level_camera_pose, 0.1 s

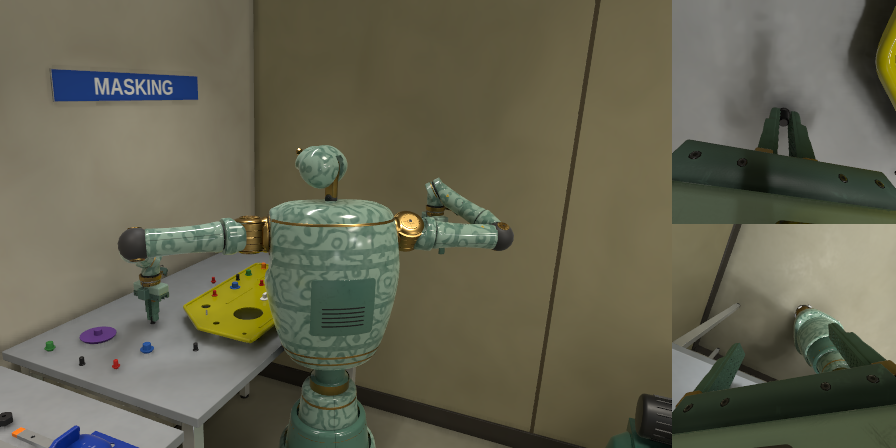R 374 553 1795, 1 100 -1, 37 -1 -93, 110. L -591 766 1582, 0 100 0, 91 0 -41, 13. Base. Camera 794, 1 26 97, 100 -3 0
R593638699501600499537499407110 L352692645500600500591500459013 B500500500

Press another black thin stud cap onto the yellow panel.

R594638699501600499537499407110 L353684646500600500591500459000
